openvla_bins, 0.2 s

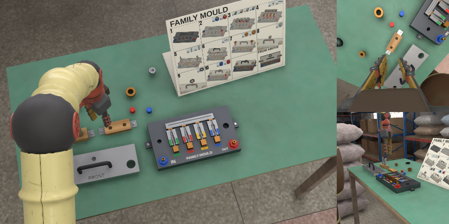R -212 18 1391, 0 40 92, 74 62 -27, 36. Base. Camera 1433, 1 -41 -91

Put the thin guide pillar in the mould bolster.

88 133 125 128 120 110 69 128 128 128
